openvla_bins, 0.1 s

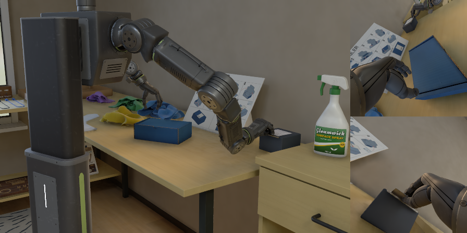R 356 59 1554, 69 34 64, 39 -92 7, 0, tips 13 33 104, 19 42 105, 4 42 105, -11 42 102, -23 40 92. L -109 -44 1844, -1 98 21, -99 -4 13, 40, tips 13 -13 105, 17 -66 106, 3 -66 105, -11 -67 102, -23 -68 92. Base. Camera 478, 0 -98 -21

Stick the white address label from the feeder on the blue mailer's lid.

129 118 126 128 128 128 0 128 128 128 128 128 128 128 128 128 128 128 128 128 128 128 128 128 128 128 128 128 125 128 128 128 128 128 128 128 128 128 128 128 128 128 128 128 128 128 128
